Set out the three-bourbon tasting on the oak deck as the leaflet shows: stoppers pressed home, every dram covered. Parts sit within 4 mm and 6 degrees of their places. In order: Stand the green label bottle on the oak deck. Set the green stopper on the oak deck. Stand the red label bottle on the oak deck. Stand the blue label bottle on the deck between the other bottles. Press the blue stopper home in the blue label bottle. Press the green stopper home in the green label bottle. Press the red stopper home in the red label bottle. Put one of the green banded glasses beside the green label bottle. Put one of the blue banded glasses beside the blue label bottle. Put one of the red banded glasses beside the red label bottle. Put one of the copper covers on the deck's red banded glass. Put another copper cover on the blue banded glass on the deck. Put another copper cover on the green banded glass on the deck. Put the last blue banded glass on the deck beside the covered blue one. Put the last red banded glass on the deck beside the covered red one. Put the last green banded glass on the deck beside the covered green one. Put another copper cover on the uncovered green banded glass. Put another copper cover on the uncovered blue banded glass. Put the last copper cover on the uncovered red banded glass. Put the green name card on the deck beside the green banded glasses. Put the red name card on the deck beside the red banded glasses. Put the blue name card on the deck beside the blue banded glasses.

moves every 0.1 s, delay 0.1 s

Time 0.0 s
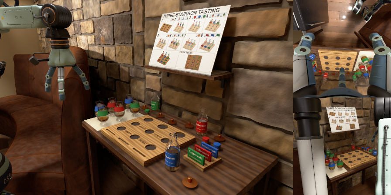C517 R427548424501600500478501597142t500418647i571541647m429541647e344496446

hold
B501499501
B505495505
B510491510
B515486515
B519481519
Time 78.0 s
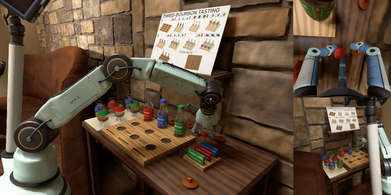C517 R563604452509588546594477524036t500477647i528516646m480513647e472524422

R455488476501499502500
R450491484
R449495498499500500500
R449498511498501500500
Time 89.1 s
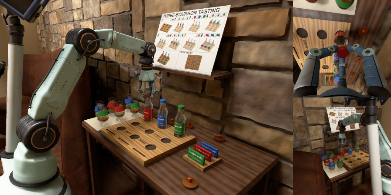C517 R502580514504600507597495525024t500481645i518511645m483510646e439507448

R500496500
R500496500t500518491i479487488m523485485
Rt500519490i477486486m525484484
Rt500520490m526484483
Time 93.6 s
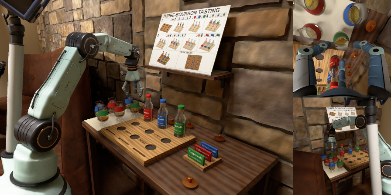C517 R481586540503599512592493538065t500459646i535520647m465520646e436511459

hold
hold
R500505500t500505500i495497500m504498500
R500511500
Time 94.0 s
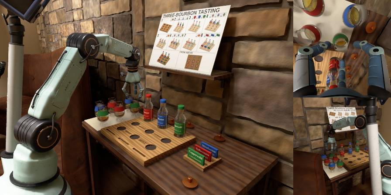C517 R481587541502599513592493538065t500459646i535520647m465520646e436511459

R500516500t500505500m504498500
R500517500t500505500i495497500m504498500
R500514500t500505500i495497500m504498500
R500510500t500505500i495497500m504498500
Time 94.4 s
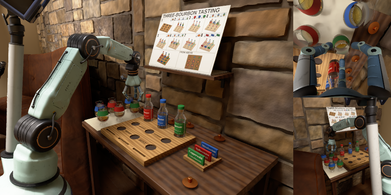C517 R481593541502599512592493538052t500466646i529517647m470518646e437512460

R501505501t500505500i495497500m504498500
Rt500505500i499500499m504498500
R500501500t500499500m504498500
Rt500501500i498499499m500499500
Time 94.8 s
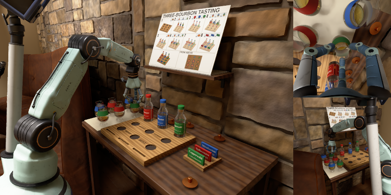C517 R481595541502599512592493538045t500471647i527516647m473516647e437513461

Rt500505498i492495498m504497498
R500500500t500510497i487492496m508494497
Rt500511496i486491495m512493495
Ri487492495
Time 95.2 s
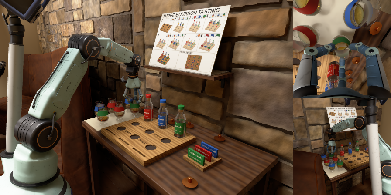C517 R481595541502599512592493538042t500471646i525514646m474515646e437513461

R500499500
R500493498
R500485493
R499476481
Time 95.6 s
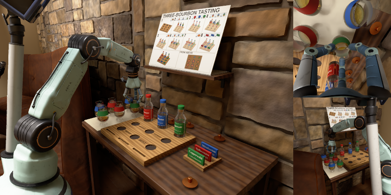C517 R481594540502599512592493538042t500471646i525514646m474515646e436511459

R499469468
R502468458
R505471454
R507476453
